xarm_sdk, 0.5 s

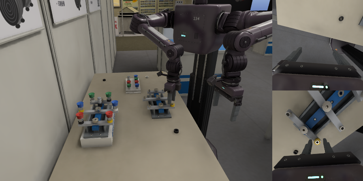R 372 72 90, 0 0 -100, -98 -20 0, 38. L 436 384 190, 0 0 -100, -52 -86 0, 110. Base. Camera 1149 624 609, -61 -66 -44, -73 68 -2
right.set_servo_cartesian([371.7, 72.0, 90.4, 179.9, 0.0, -78.4])
right.set_gripper_position(292)
left.set_servo_cartesian([435.9, 383.7, 190.2, 179.9, 0.0, -31.2])
left.set_gripper_position(850)
base.move(0.0, 0.0, 0.0)

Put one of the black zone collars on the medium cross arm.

right.set_servo_cartesian([369.5, -50.8, 103.3, 179.9, -0.1, -78.4])
left.set_servo_cartesian([435.9, 382.4, 190.4, 180.0, 0.0, -31.2])
base.move(0.0, 0.1, 0.0)
